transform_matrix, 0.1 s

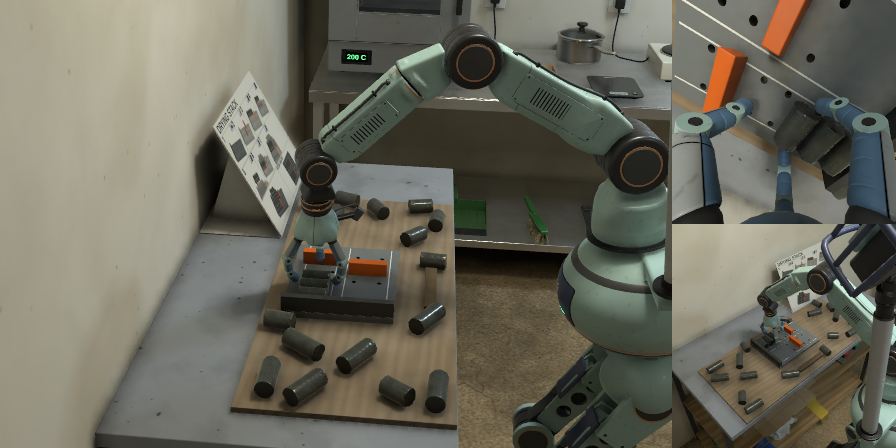R 569 52 59, 0 -15 -99, 1 99 -15, 79, tips 0 -47 146, 41 24 147, -41 24 146. Base. Camera 374 1714 993, 9 -89 -44, -99 -10 2
matrix: -1.000 0.009 -0.001 0.569 0.009 0.989 -0.149 0.052 -0.001 -0.149 -0.989 0.059; gripper: 0.079; thumb: 0.000 -0.047 0.146; index: 0.041 0.024 0.147; middle: -0.041 0.024 0.146
base: 0.000 0.000 0.000

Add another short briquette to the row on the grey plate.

matrix: -1.000 0.009 -0.001 0.568 0.009 0.989 -0.149 0.052 -0.001 -0.149 -0.989 0.075; thumb: 0.000 -0.047 0.147; index: 0.041 0.024 0.146; middle: -0.041 0.024 0.147
